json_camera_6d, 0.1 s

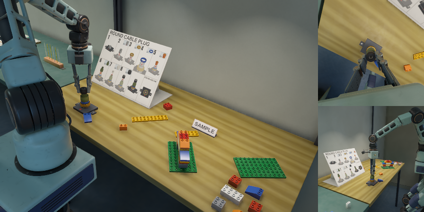R -331 -81 1161, -6 86 51, 99 -1 14, 30. Base. Camera 661, 6 -85 -52
{"arm": {"position": [-0.331, -0.081, 1.161], "rotation": [-0.124, -0.518, 0.846, 0.990, -0.009, 0.140], "gripper": 0.030}, "base": [0.000, 0.000, 0.000]}

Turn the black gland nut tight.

{"arm": {"position": [-0.331, -0.079, 1.162], "rotation": [-0.086, -0.513, 0.854, 0.994, 0.012, 0.108], "gripper": 0.023}, "base": [0.000, 0.000, 0.000]}
